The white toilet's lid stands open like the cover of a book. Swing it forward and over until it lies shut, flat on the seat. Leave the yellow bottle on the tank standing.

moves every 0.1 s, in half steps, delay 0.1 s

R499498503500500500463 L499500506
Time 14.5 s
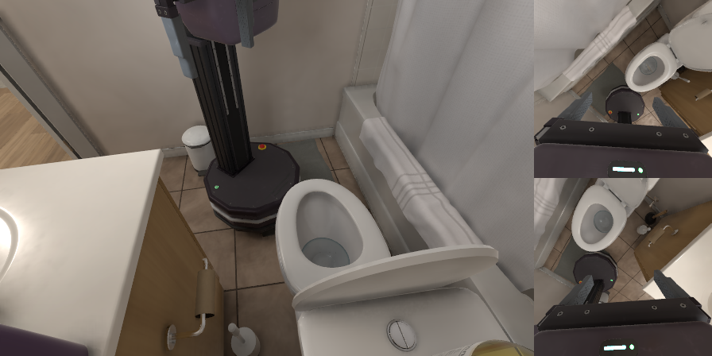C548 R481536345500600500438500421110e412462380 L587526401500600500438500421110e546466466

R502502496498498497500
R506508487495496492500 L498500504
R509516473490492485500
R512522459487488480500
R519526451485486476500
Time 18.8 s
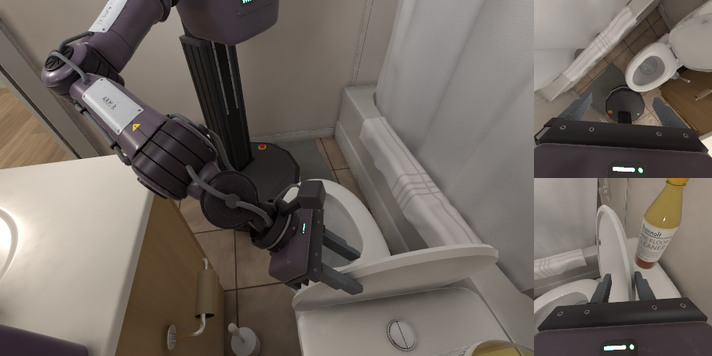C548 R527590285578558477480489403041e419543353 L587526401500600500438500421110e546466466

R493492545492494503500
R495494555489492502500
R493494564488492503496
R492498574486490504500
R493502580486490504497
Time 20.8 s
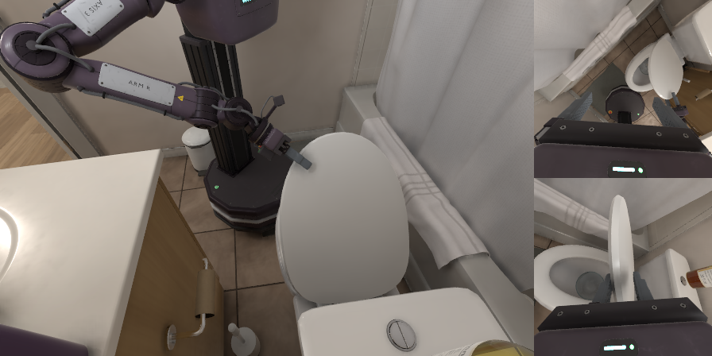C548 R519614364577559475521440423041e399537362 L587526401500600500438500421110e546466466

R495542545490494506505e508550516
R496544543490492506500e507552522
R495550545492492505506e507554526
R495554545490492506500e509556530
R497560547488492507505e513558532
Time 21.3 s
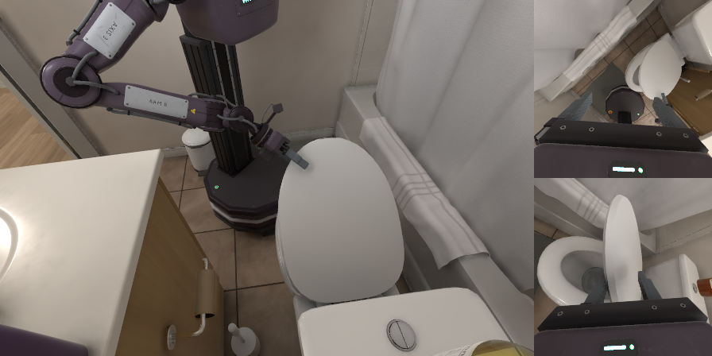C548 R517627376575561474529434431053e400551367 L587526401500600500438500421110e546466465

R498572549488492507500
R498582549488492507505
R498590546486490509500
R499594543488490510503
R500590533490492511500
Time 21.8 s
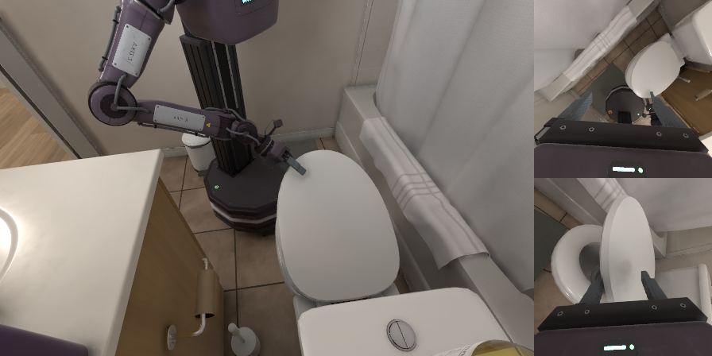C548 R517651389573563473540429443068e405568379 L587526401500600500438500421110e546466465

R500582526492494510500
R502570518494496509500
R503558512495496508500
R503546508496496505500
R502536503496498505500
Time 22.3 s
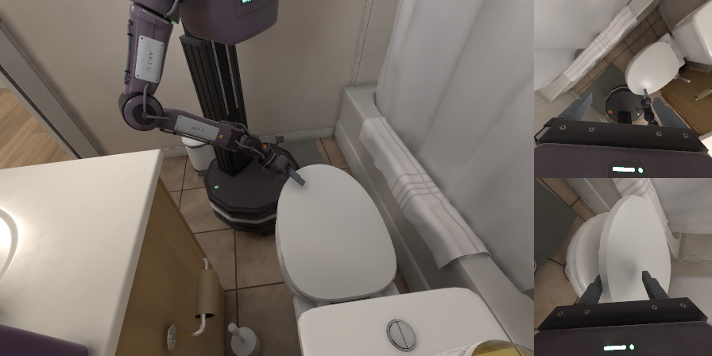C548 R517672395569567472549429450068e413580389 L587526401500600500438500421110e546466465

R503526501
R503518498499500503500
R503508498
hold
hold
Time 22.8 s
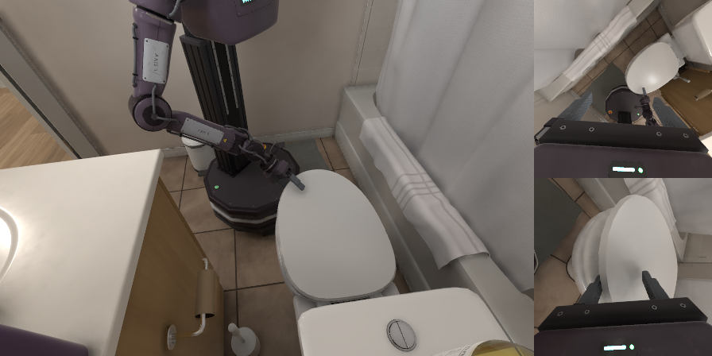C548 R517679396567569471552429452068e417583392 L587526401500600500438500421110e546466465

hold
R496494500
R489498505
R481502512
R477504517
R476508518
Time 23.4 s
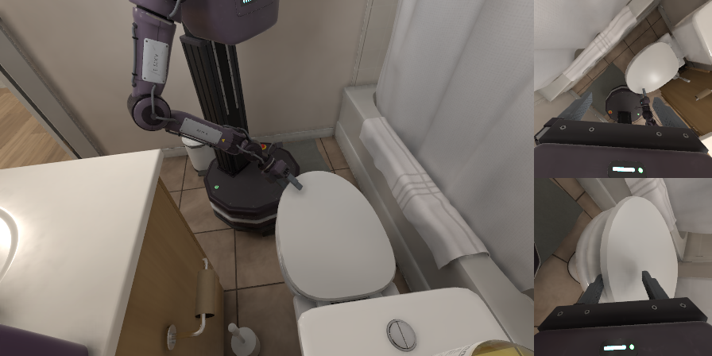C548 R514679397567568471551429452068e416583393 L588526401500600500438500421110e546466465

R474508519500500500540
R471502521500500500540e490494499
R466492521500500500540
R469470522500500500540
R472446520500500500540
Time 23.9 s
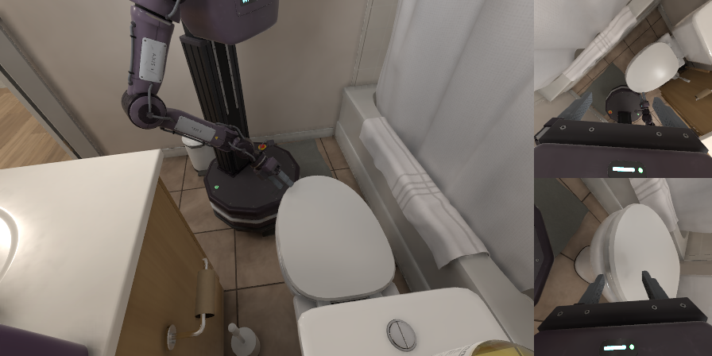C548 R506679402567568471551429452071e413582394 L587526401500600500438500421110e546466465

R479424516500500500532
R486410511
R493408507
R498414504
R500432500
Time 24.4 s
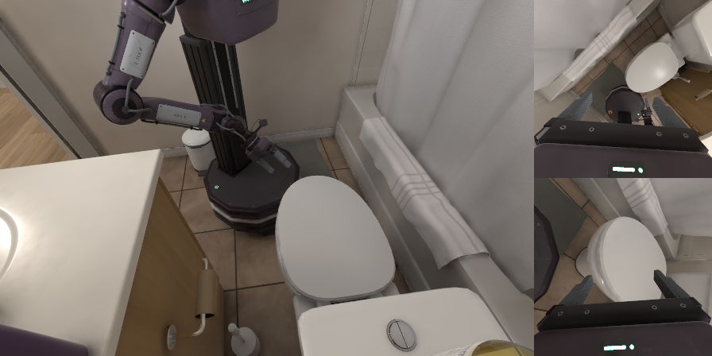C548 R502657405567568471551429451110e403573388 L587526401500600500438500421110e546466465

R502454499
R501476502
hold
hold
hold
hold
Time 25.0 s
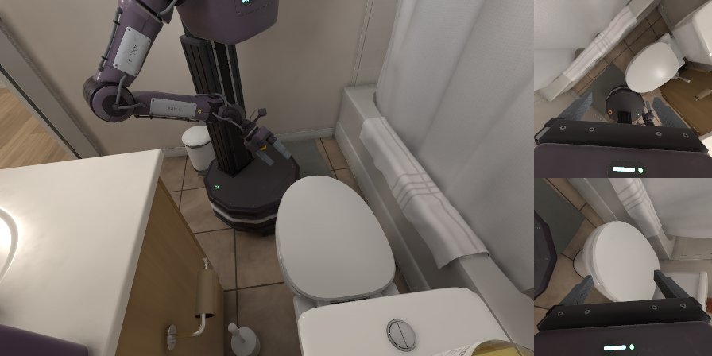C548 R502648405567568471551429452110e400569385 L587526401500600500438500421110e546466465

hold
R500500500
hold
hold
R501500502
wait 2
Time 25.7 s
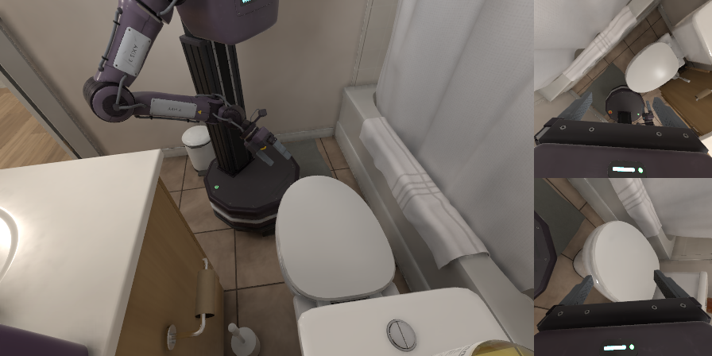C548 R502649405567568471551429452110e400569385 L587526401500600500438500421110e546466465

hold
hold
hold
hold
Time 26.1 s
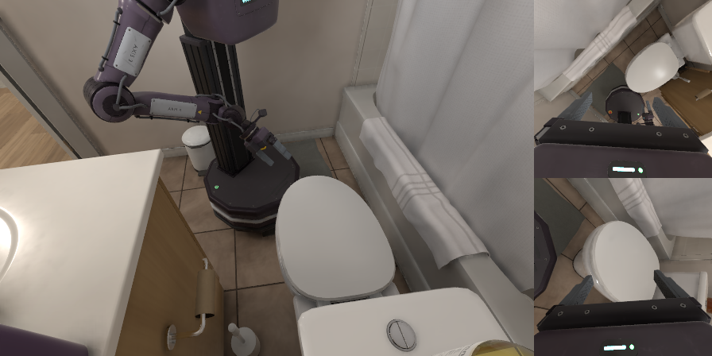C548 R502649405567568471551429452110e400569385 L587526401500600500438500421110e546466465

hold
hold
hold
hold
hold
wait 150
done
